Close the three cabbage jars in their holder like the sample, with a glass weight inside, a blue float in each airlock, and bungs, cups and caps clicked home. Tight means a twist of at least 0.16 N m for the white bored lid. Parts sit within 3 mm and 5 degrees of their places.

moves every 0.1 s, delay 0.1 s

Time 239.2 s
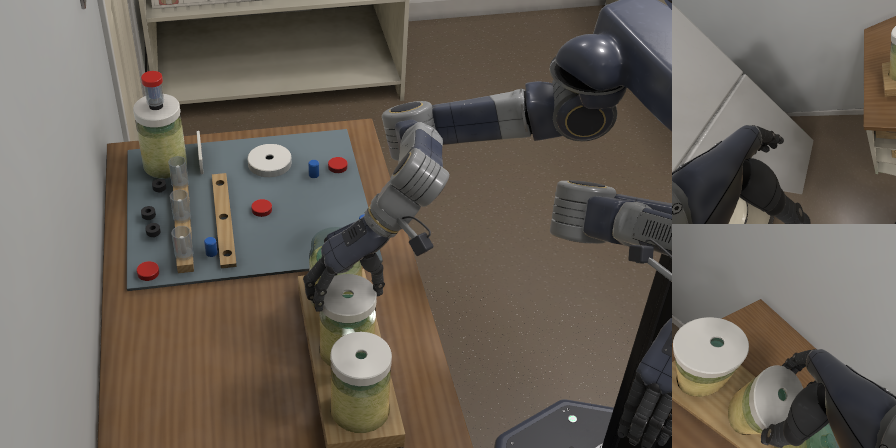C543 R507782514500600499401500484084t515498624i524596625m505597625r490543556l478542550e537760594 L608768450500600500561500579096t515512623i521394624m504394625r487393622l472396602e599751530

R501502499501545500500e492479461
R501502500501528500500
R501502500500510500500
R501501500500502500500
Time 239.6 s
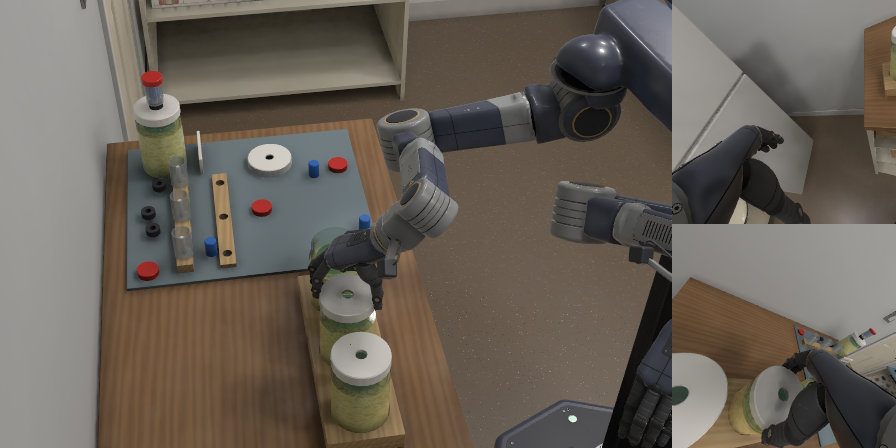C543 R507782514500600500406500535084t514498624i524596625m505597625r490543556l478542550e534754580 L608768450500600500561500579096t515512623i521394624m504394625r487393622l472396602e599751530

hold
Rt503529500i498485502m501485500e499496501
R501500500t501510501i499495501m500495500
R501499500t500499500i500501500m500501500e499495500
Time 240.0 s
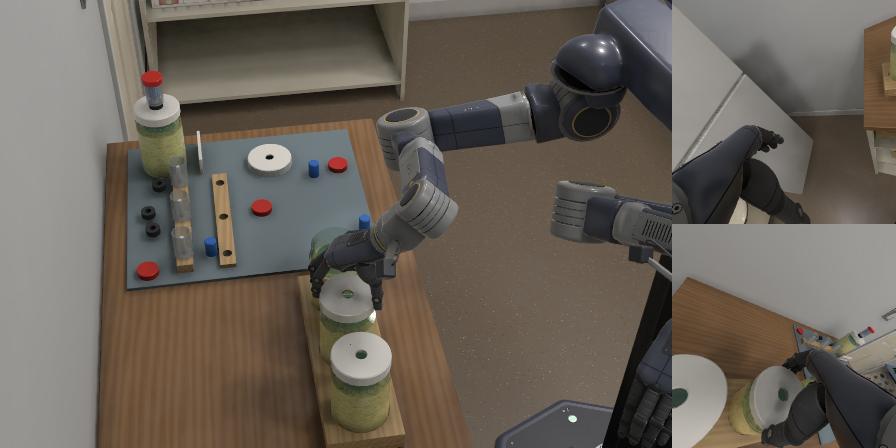C543 R507782514500600500406500535084t515498624i524597626m505597625r490543556l478542550e534754579 L608768450500600500561500579096t515512623i521394624m504394625r487393622l472396602e599751529

R501499500t500498500i500502500m500502500e499495500
R501499500t500498500i500503500m500503500e499496500
Rt500497500i500504500m500504500
R501499500500497500500t500492499i500506499m501507500r500498504l501498504
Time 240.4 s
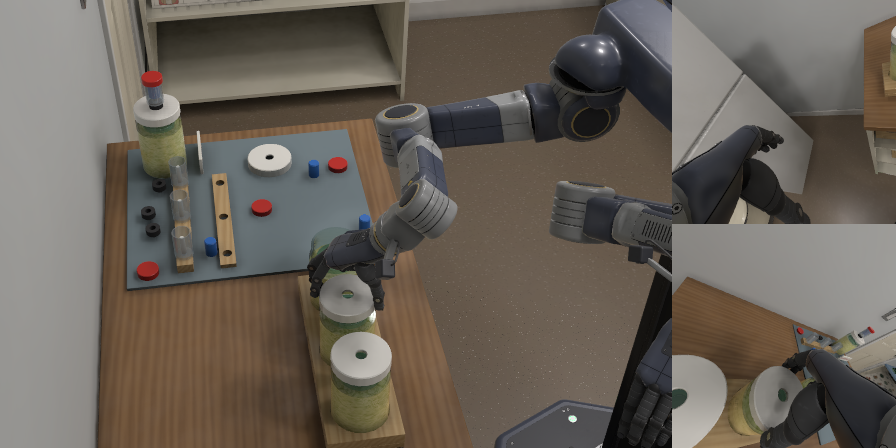C543 R507782514500600500406500535091t514494624i524600625m505600625r490543556l478542550e533752580 L608768450500600500561500579096t515512623i521394624m504394625r487393622l472396602e599751529

R501499500500480500500t501494499l500499503e498485522
R501499500500462500500r500498507l501498505e499481542
R502499502500454500500r500499504
R503500501500452499500r500500504l500500502
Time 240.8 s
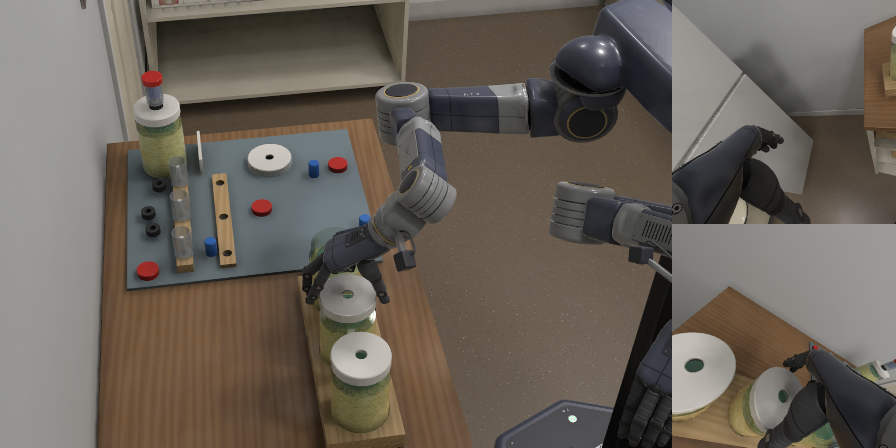C543 R507782514500600501400500498096t515487623i524606624m506606625r490541562l478540555e533747589 L608768450500600500561500579096t515512623i521394624m504394625r487393622l472396602e599751529

R502499500500452500500r500500502l500500502
R501499500499452500500r500500502
R501499500499452500500r500500502
R501498500499452500500l500500502
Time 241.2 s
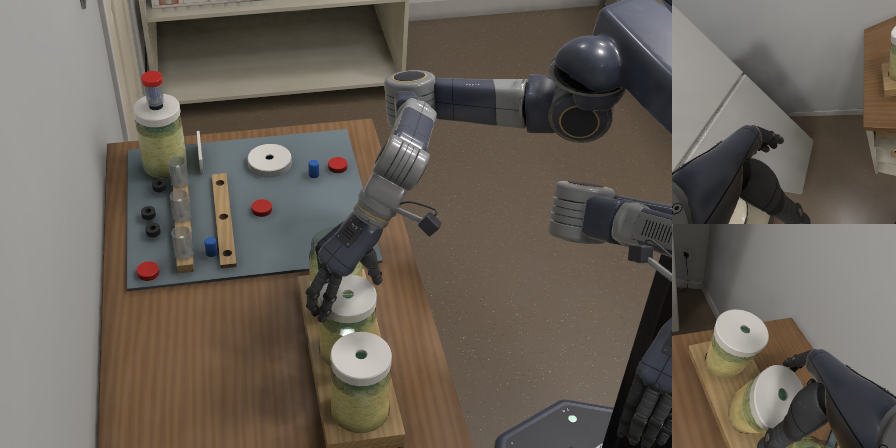C543 R508782515501600501427501432096t515487623i524606624m506606625r490541565l478539558e537752606 L608768450500600500561500579096t515512623i521394624m504394625r487393622l472396602e599751529

R501499500499453500500r500499501
R501499500499453500500e499505492
R501499499499452500500l501500501
R501499499499452500500
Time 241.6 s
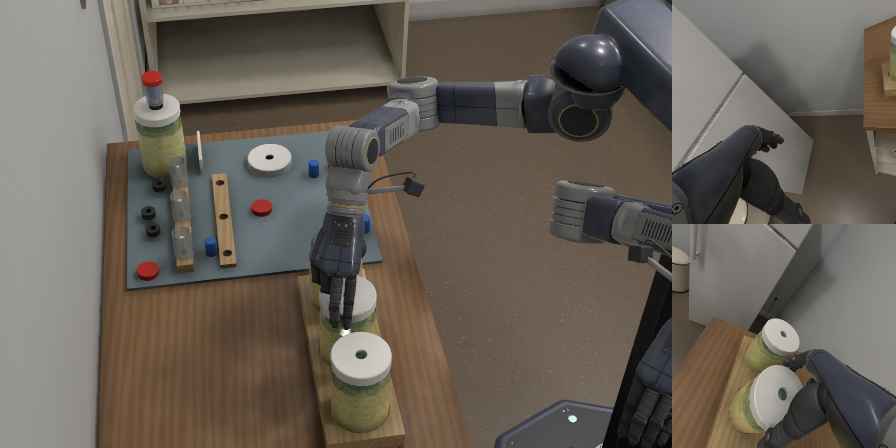C543 R507782515500600501489501401096t515487623i524606624m506606625r490540566l478539559e539755607 L608768450500600500561500579096t515512623i521394624m504394625r487393622l472396602e599751529

R502500499500452500500
R502499500500456501500e488482468
R502499500500473500500
R501498500500490500500
